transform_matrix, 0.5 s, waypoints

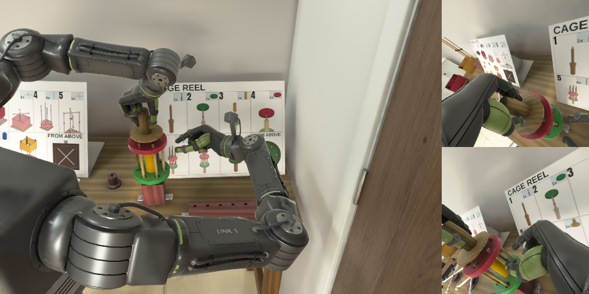R 526 -82 198, -41 85 -34, 90 43 -1, 13, tips 15 28 124, 15 68 126, 6 44 74, -10 40 66, -22 39 60. L 487 -5 274, 1 1 -100, -29 -96 -1, 22, tips 15 -27 124, 24 -64 126, 6 -65 125, -10 -43 56, -22 -42 51. Base. Camera -232 -503 836, 74 30 -60, 38 -93 1
right matrix: -0.142 0.901 -0.411 0.526 0.307 0.434 0.847 -0.082 0.941 -0.006 -0.338 0.198; gripper: 0.013; thumb: 0.015 0.028 0.124; index: 0.015 0.068 0.126; middle: 0.006 0.044 0.074; ring: -0.010 0.040 0.066; little: -0.022 0.039 0.060
left matrix: 0.958 -0.285 0.010 0.487 -0.285 -0.958 0.006 -0.005 0.008 -0.009 -1.000 0.274; gripper: 0.022; thumb: 0.015 -0.027 0.124; index: 0.024 -0.064 0.126; middle: 0.006 -0.065 0.125; ring: -0.010 -0.043 0.056; little: -0.022 -0.042 0.051
base: 0.000 0.000 0.000

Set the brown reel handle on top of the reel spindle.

right matrix: -0.142 0.901 -0.411 0.526 0.308 0.434 0.846 -0.081 0.941 -0.006 -0.339 0.198; index: 0.016 0.068 0.126; middle: 0.006 0.044 0.075; little: -0.021 0.039 0.060
left matrix: 0.243 -0.970 0.003 0.486 -0.970 -0.243 -0.003 -0.005 0.004 -0.002 -1.000 0.272; gripper: 0.007; thumb: 0.016 -0.046 0.118; index: 0.022 -0.053 0.122; middle: 0.006 -0.058 0.122; little: -0.021 -0.042 0.051
